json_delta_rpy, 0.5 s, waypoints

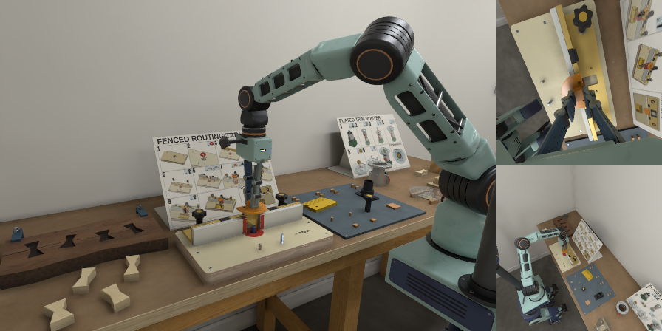R 456 294 121, 0 0 -100, 100 -1 0, 19. Base. Camera -291 760 474, 82 -50 -28, -51 -86 2

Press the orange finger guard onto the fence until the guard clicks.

{"arm": {"position": {"x": -0.4, "y": 1.1, "z": -4.2}, "rotation": {"roll": -0.2, "pitch": -0.1, "yaw": 0.1}, "grip": 0.00}, "base": {"forward": 0.0, "left": 0.1, "turn_left": 0.0}}
